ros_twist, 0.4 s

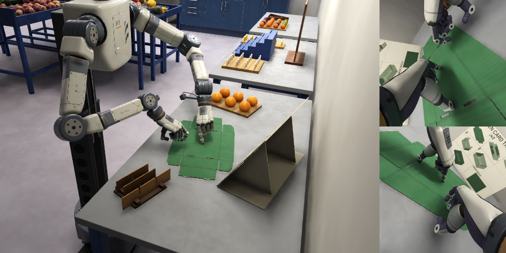R 402 -133 872, 6 1 -100, 99 11 6, 30, tips 16 16 107, 16 79 108, 6 43 74, -10 40 66, -22 39 60. L 518 -33 863, 22 2 -98, -6 100 0, 74, tips 15 14 122, 15 -106 124, 6 -44 74, -10 -40 66, -22 -39 60. Base. Camera 700 -1262 1624, -17 85 -50, 97 22 4

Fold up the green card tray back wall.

right_twist: {linear: {x: 0.009, y: 0.000, z: -0.050}, angular: {x: 0.00, y: 0.01, z: 0.20}}
right_gripper: {position: 0.030}
right_thumb: {thumb_x: 0.000, thumb_y: 0.000, thumb_z: 0.000}
right_index: {index_x: 0.000, index_y: 0.000, index_z: 0.000}
right_middle: {middle_x: 0.000, middle_y: 0.000, middle_z: 0.000}
right_ring: {ring_x: 0.000, ring_y: 0.000, ring_z: 0.000}
right_little: {little_x: 0.000, little_y: 0.000, little_z: 0.000}
left_twist: {linear: {x: 0.000, y: 0.000, z: 0.000}, angular: {x: 0.00, y: 0.00, z: 0.00}}
left_gripper: {position: 0.058}
left_thumb: {thumb_x: 0.000, thumb_y: 0.000, thumb_z: 0.000}
left_index: {index_x: 0.000, index_y: 0.000, index_z: 0.000}
left_middle: {middle_x: 0.000, middle_y: 0.000, middle_z: 0.000}
left_ring: {ring_x: 0.000, ring_y: 0.000, ring_z: 0.000}
left_little: {little_x: 0.000, little_y: 0.000, little_z: 0.000}
cmd_vel: {linear: {x: 0.000, y: 0.000}, angular: {z: 0.000}}
